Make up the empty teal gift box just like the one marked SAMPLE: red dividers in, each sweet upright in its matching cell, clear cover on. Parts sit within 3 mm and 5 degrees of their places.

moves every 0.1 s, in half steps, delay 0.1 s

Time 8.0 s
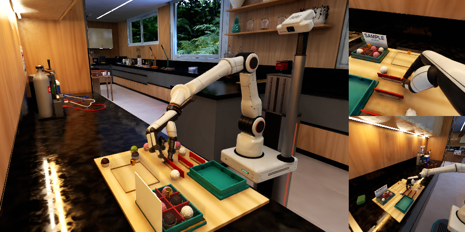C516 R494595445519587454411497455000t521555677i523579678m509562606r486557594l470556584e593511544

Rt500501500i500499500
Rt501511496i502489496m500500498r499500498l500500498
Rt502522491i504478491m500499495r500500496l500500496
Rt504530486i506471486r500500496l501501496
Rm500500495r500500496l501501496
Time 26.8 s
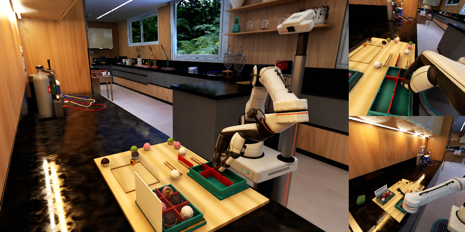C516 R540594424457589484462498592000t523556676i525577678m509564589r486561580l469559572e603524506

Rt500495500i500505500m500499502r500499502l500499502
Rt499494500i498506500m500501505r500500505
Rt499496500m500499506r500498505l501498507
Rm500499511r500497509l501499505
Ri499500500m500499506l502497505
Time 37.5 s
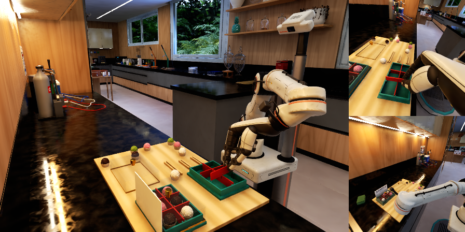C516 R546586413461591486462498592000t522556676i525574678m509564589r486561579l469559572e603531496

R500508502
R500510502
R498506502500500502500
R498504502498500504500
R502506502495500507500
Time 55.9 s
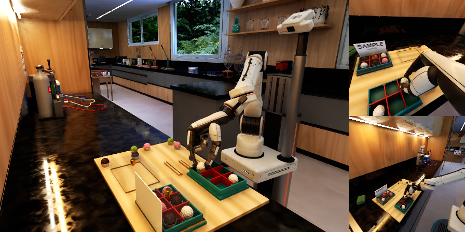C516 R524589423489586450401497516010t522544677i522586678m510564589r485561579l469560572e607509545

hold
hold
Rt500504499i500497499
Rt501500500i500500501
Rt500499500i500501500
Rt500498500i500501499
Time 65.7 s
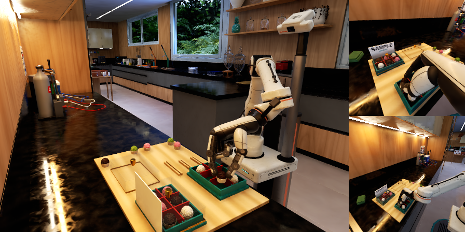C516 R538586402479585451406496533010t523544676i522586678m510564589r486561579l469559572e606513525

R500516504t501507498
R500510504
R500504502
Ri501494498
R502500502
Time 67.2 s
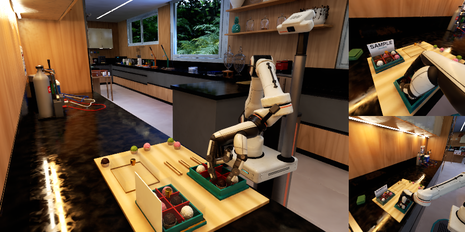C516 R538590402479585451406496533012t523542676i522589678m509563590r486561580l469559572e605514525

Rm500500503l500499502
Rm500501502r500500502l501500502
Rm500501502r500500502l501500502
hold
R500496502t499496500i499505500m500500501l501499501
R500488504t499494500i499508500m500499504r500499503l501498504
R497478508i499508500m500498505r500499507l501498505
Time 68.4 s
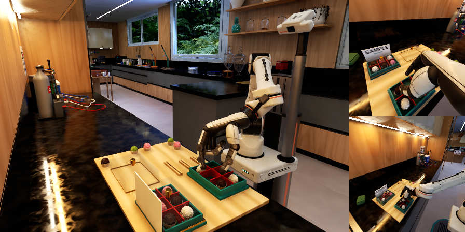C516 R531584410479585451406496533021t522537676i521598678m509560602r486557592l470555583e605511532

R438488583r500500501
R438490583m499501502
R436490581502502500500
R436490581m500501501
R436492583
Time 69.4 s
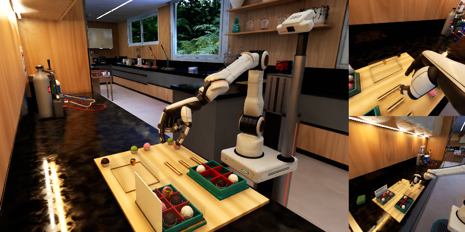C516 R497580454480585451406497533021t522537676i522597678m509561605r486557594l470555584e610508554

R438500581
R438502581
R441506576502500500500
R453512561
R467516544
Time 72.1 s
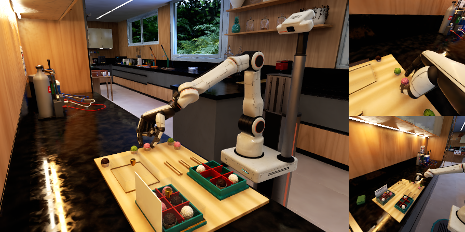C516 R472594478480586452406497534016t522540676i522593678m509562605r486557594l470555585e602509550

Rt499503500i500495500
Ri500495500
Rt500499500i500499499
Rt500503499i500496498m500500499r500500499l500500499
Rt501508498i501493497m500500496r500500496l501500496
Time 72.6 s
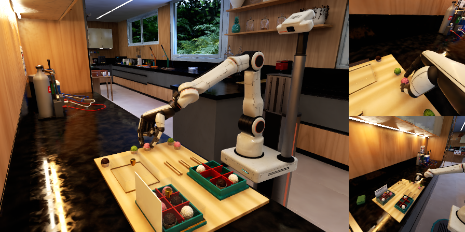C516 R472594478480585452406497534011t521542676i522587678m509562605r486557594l470555585e602509550

Rt501511498i501491498m500499495l501501496
Rm500500495r500500496l501501496
Rt501510498i501491498m500500495r500500496l501501496
Rt501511497i502490497m500500496r500500496
Rt501512497i502489497m500500496r500501496l500501497
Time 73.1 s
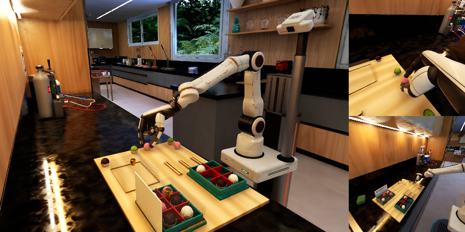C516 R472594478480585452406497534009t522544676i522586678m509562599r486557588l470556579e602509550

Rm500500496r500501496l500501497
Rm500500496r499501496l500501497
Rm500500496r499501496l500501497
R502500500m500500496
Rm500501497r500502498l500501498
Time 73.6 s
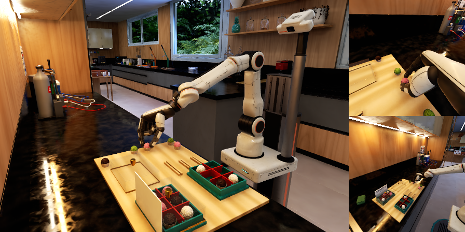C516 R472594478480585452406497534008t522544676i523585678m510562593r486558582l470558574e602509550

hold
Rm500502498r500502499
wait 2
R502494500
R502484498
R511474489
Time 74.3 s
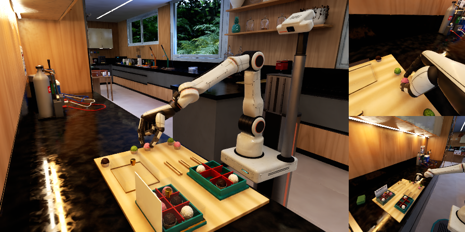C516 R472594478480586452406497534010t522544676i523585678m510564589r486561580l469559572e603509550

R525470477498498502500
R544468455500496502500
R558470438500496500500
R567474427500494500500
R571480426500492500500
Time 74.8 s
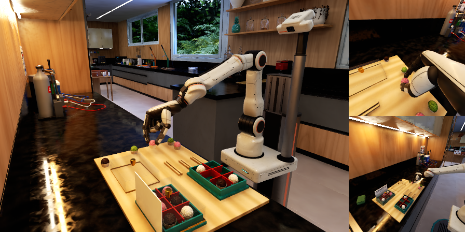C516 R481587468480585452405496532010t522544676i523585678m510564589r486561580l469559572e607508552

R571482424500492498500
R571484424498492498500
R571486424498492498500
R571490424498492498500
R572490422498492498500
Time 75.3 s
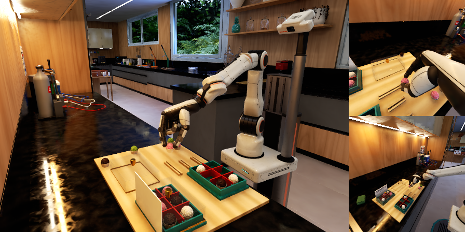C516 R500582447483585451404496527010t522544676i523585678m510564589r486561580l469559572e609508552

R569492424500492500500
R569494425500492500500
R571496424498492498500
R571500426498492498500t502512497
R567504429498492498500
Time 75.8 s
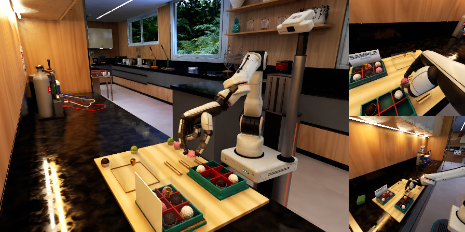C516 R519580426485585450402495521010t522544676i523585678m510564589r486561580l469559572e607509546

R553512444
R537516462498496500500
R518510482498496500500
hold
R500498504
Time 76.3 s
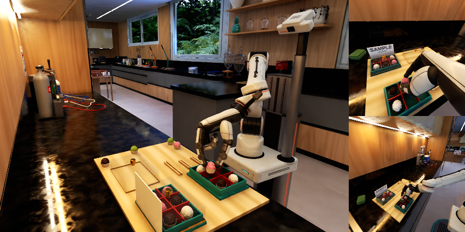C516 R531583412487585449402495517009t522544676i523585678m510564589r486561580l469559572e606510539

hold
hold
hold
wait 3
R498506504t501510497i501491498
R497514506502500498500t501509498i500493498
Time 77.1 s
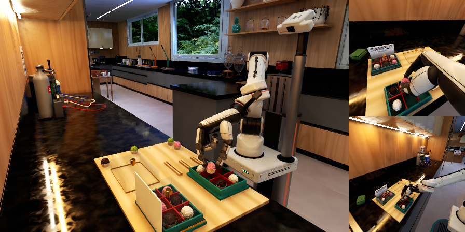C516 R531583412488585449401496516009t522544676i523585678m510564589r486561580l469559572e606510539

R500520504t501508498
R502518502t499505499i501493498
R502516502i500498500
R500510502t498495502i499505502m499498517r500497514l501496512
R500506502t499498502i499502502
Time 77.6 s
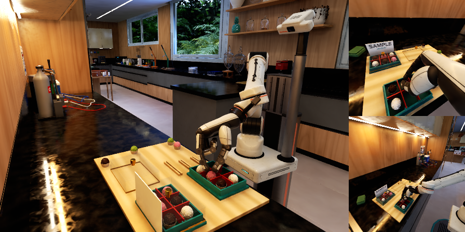C516 R531588413489586450401497516000t522552675i523578676m510564588r486561580l469559572e606510538

R500504504t499495502r500498511l501498510
Ri500497500
Ri501496500m500500501
Ri501496500
Ri500496500
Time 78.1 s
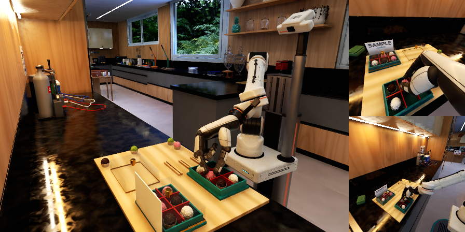C516 R531589413489586450401497516003t521546677i523579678m509562605r486557594l470555585e606510538

Rt500501500i498509500
Rt500499499i498514499
Ri498514499
Ri499505500
Ri500500501
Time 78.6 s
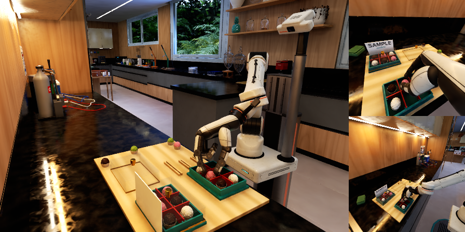C516 R531589413489586450401497516009t521545676i522589677m509562606r486557594l470555585e606510538

Ri500498501
Rt500500501i500498500
hold
hold
R500488504t500495500i500504500
R499478508t500492500i499508500
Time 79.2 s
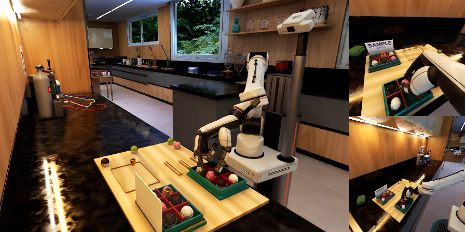C516 R531589413489586450401497516009t521545677i522588678m509562606r486557594l470555585e606510538

R491472529500496500500
R482476552500494500500
R473480577500492500500
R469486591500488500500i500501500
R467488597500488500500
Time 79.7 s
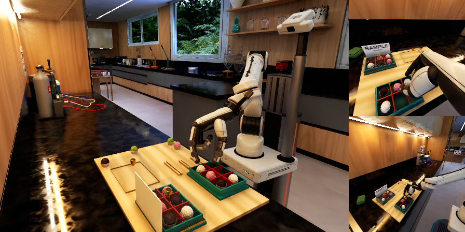C516 R527584423491586449401497512020t521537677i521596678m509562606r486557594l470555585e608508548

R464490599502488500500
R464492599502486500500
R467494597502486500500
R469496589502488500500
R470496581502488500500
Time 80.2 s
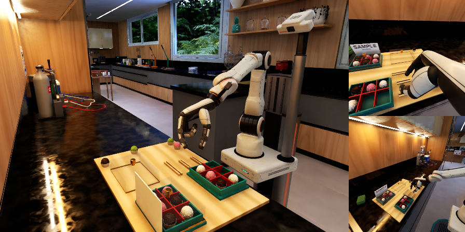C516 R519582449498586448400497499021t521537677i522596678m509562606r486557594l470555585e619509564

R471498577502488500500
R473498577502490500500
R473498577502490500500
R473502579502490500500
R470504581502490500500
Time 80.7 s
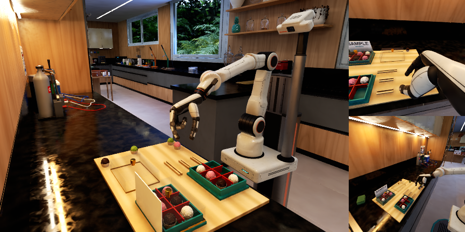C516 R511581470503586449401497489021t521537677i522596678m509562606r486557594l470555585e627510565

R474506569500492502500
R480508554500494502500
R491508529502496500500
R497504512
hold
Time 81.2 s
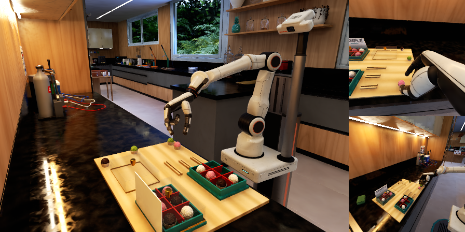C516 R506583486506586449402496482021t521537677i522596678m509562606r486557594l470555585e629510561

hold
hold
hold
R502500500
hold
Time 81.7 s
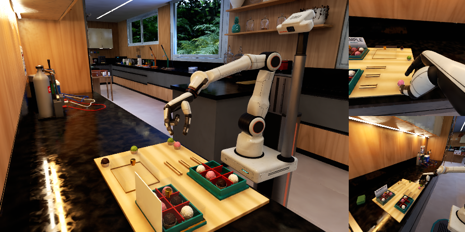C516 R506583486506586450402496482021t521537677i522596678m509562606r486557594l470555585e629510561

R500500500
R500500500
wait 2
R493518491
R488536482
R492544481
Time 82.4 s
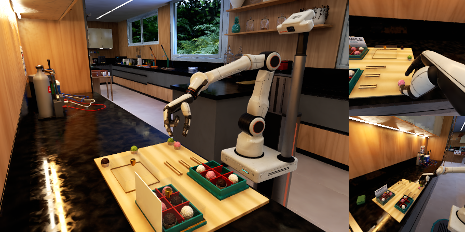C516 R505586485506586450402496482021t521537677i522596678m509562606r486557594l470555585e628510561

R500536484
R503526490
R503518494
R502508498500502500500
hold
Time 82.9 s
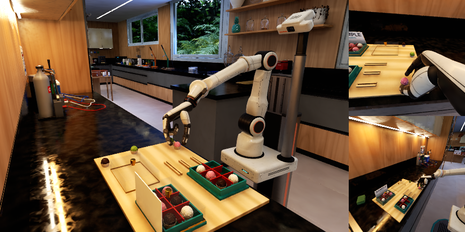C516 R504594481506586450402497482021t521537677i522596678m509562606r486557594l470555585e623509560

hold
Rt500504500i500497500
Rt500506500i500495500
Rt500506500i500495500
Rt500505500i500494500
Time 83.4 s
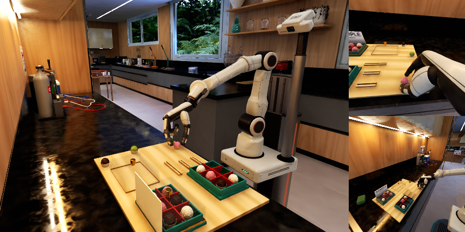C516 R504594482506586450402496483015t521541677i522593678m509562606r486557594l470555585e623509560

Rt500505500i500495500
Rt500505500i500494500
Rt500503499i500496499
R500500500t500507497i501492497m500500497r500500497l500500497
Rt501512496i502488496m500499495r500500496l501500496
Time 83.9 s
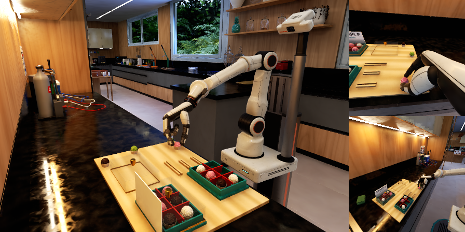C516 R504594482506586450402496483010t521544677i522588679m509562606r486557594l470555585e624509560

Rt501514496r500500496
Ri502489497m500500495r500500496l501501496
Rm500500495r500500496
Rr500500496l501501497
Rm500500496r500501496l500501497
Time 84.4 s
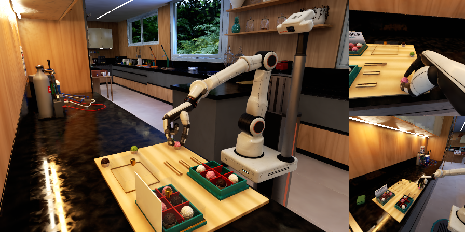C516 R504594481506586450402497483008t521545676i522587678m509562598r486557587l470556578e623509560

Rm500500496r500501496l500501497
hold
R500492502m500500496r499501497l500501497
R502484500
R507476491500502500500m500501497r499502498l500501498
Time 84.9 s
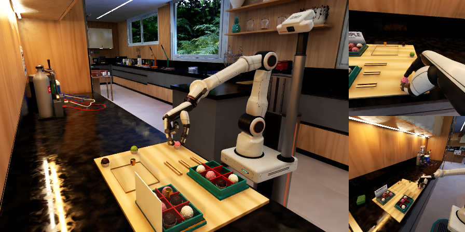C516 R504593481506586450402497483008t521545676i522587678m509562592r486558582l470558574e624509560

R514472480500504500500
R524472463502506500500m500502498r500502498l500501499
R534476450502508500500
R537480444500510500500
R537486444498512500500
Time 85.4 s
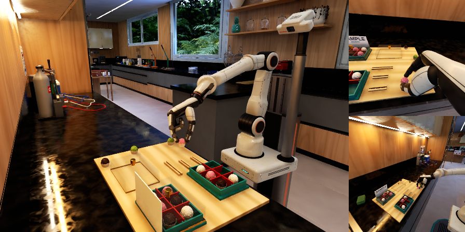C516 R510587472503587450401496488009t521545676i522588678m509564589r486560579l469560572e626510564

R537486444498512500500
R537488442500512500500
R539488438500512500500
R542492436500512500500
R545492429498514500500
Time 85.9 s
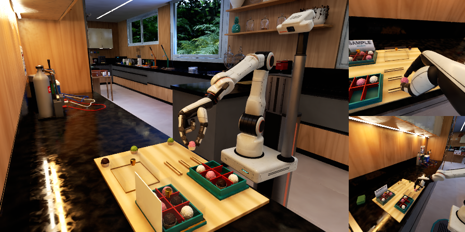C516 R520583456497587450400496500009t521545676i522588678m509564589r486560579l469560572e623510568

R549494421498516500500
R552494417498514500500
R549498421498512500500
R540504436500510498500
R530508453500506498500
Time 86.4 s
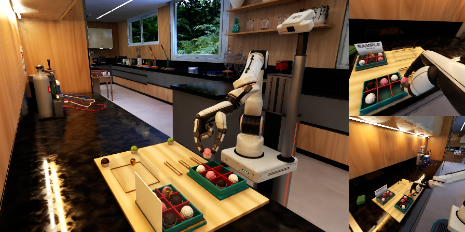C516 R533582434489586451401495513009t521545676i522588678m509564589r486560579l469560572e614508560

R517506474498502498500
hold
hold
hold
hold
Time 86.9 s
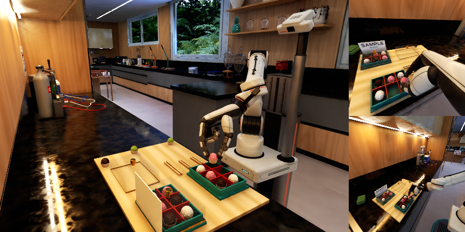C516 R536584429489587451401496516009t521545676i522588678m509564589r486560579l469560572e612508555

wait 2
R498498504
hold
R500498502500502500500
hold
Rt502513497r499501500
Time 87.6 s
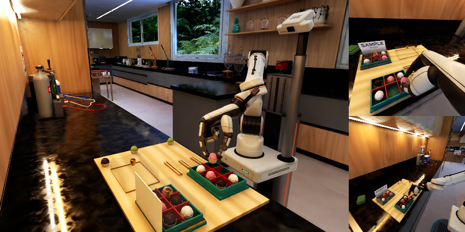C516 R536584430489587451401496516009t521545676i522588678m509564589r486560579l469560572e612508555

R500502504t502511497i501490497
R500508504t502510498i501491498
R500514502t501509498i501492498
R500518502t501508498
R500518502i501492498
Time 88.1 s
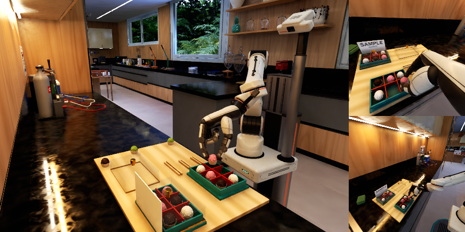C516 R536585430489587451401496516009t522545677i522588678m509564589r485561579l469560572e611508554

R500514502t500507498
R500508502
R500504502i500493498
R500502502
hold
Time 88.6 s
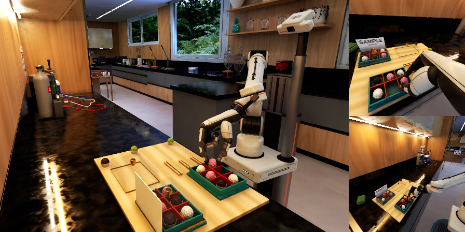C516 R536589430489587451401496516010t522545677i522588678m509564589r485561579l469560572e611508553

hold
Rt500506499i501495499m500500501
Rt500502499i500498499
Rt500499500i500501500m500500499
Rt500499500i500501500m500500499
Rt500499500i500501500
Rm500498504r500498503l501498503
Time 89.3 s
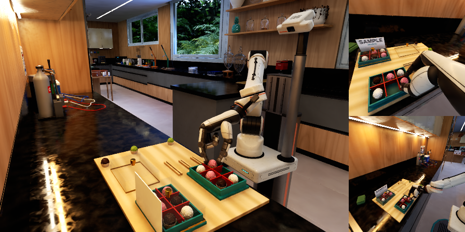C516 R536589430489587451401496516011t522544677i522589678m510564588r485561579l469560572e611508553

Rm500499506r501496505l501498505
Rr501496505l500499504
Rm500500503r500498504l500499502
Rt500498500i500502500m499500503r500500502l500500502
R500488504t500493500i500506500m499501505r500500503l501498504
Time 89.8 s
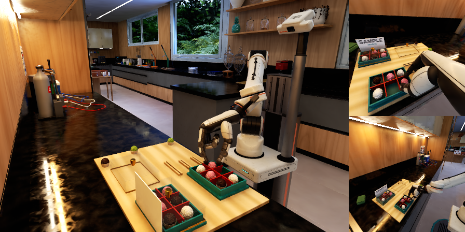C516 R536589430489587451401496516012t522543677i522590678m510563594r486556585l469558577e611508553

R496476504m499502505r500500503l501498504
R471468509m500501505r500500503l501498504
R440468513500500502500r500500503l501500502
R414474516498500502500m500500503r500500503l501500503
R399482520m500500502r500500503
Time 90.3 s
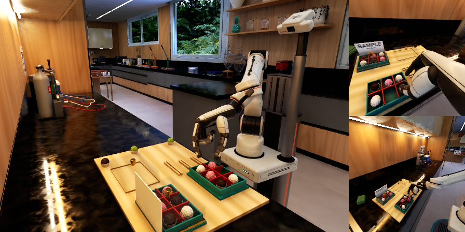C516 R529584431488586451401496516022t522537677i522597678m509564601r486557590l470555582e611508554

R393488522m500499502l500500502
R391490522496502502500m500499502r500501502
R391492522
R393494522m500499502
R393496522498502502500
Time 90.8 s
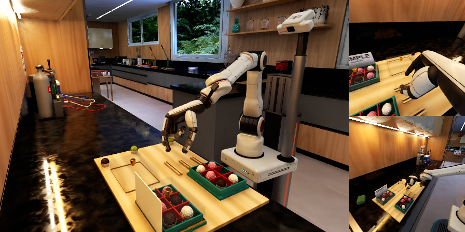C516 R501581436489586449401497516022t522536677i522597678m509563604r486557594l470555585e605509547

R393498522
R393498522496502504500
R393500522
R391502523
R393502522498502504500
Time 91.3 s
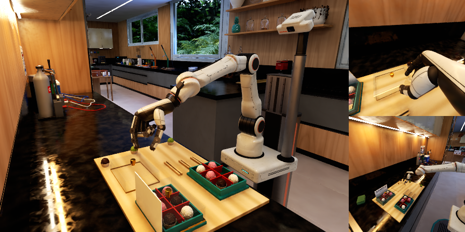C516 R472580441489585448401497516021t522536677i522597678m509562605r486557594l470555585e591512538

R395504522496502504500
R397506520t499500500
R413510518
R436512515
R467508508
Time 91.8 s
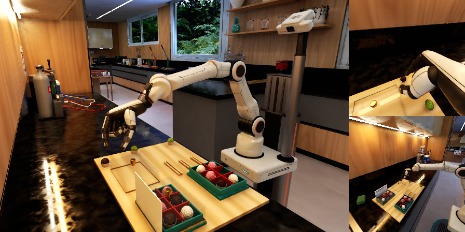C516 R444582446489584447401497516021t521536677i522597678m509562605r486557594l470555585e573520532

R490500503
hold
hold
hold
hold
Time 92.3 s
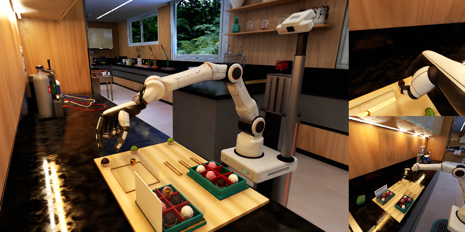C516 R440583447487584447402496517021t521536677i522597678m509562605r486557594l470555585e570522531

hold
R504498500
hold
hold
hold
R489520495
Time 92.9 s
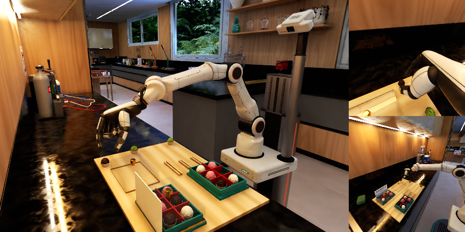C516 R440583446487583446402496517021t521536677i522597678m509562605r486557594l470555585e571522531

R480538486498500498500
R484546484
R495534487
R501522490
R501514492
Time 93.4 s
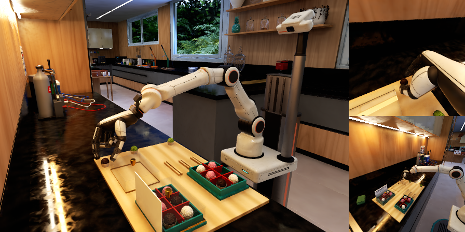C516 R437593443488583446401497517021t521536677i522597678m509562605r486557594l470555585e566526528

hold
hold
hold
Rt500503500i499496500
Rt500505500i499494500
Ri500494500
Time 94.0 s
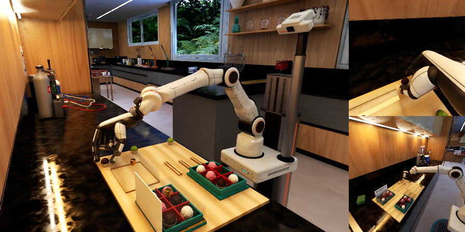C516 R437594442488583446401497517020t521537677i522596678m509562605r486557594l470555585e565526528

Rt500504500i500493500
Rt500504500i501493500
Rt500504500i501493500
Rt500501500i500497499
Rt501505499i501493498m500500499r500500498l500500499
